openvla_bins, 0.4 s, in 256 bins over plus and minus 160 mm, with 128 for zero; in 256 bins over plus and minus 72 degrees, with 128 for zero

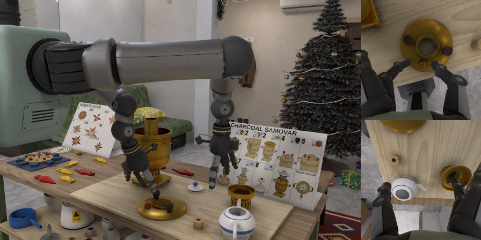R 133 191 1043, -1 98 17, 45 -15 88, 126, tips 0 -76 145, 23 102 129, 0 73 147, -23 101 130. L -114 234 1094, 30 87 40, 61 15 -78, 43, tips 0 31 145, 23 -102 129, 0 -30 146, -23 -102 129. Base. Camera 536, 1 -98 -19

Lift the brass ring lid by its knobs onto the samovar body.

128 128 128 128 128 128 255 128 128 128 128 128 128 128 128 128 128 128 128 138 125 153 107 60 128 89 128 128 128 128 128 128 128 128 128 128 128 128 128 128 128
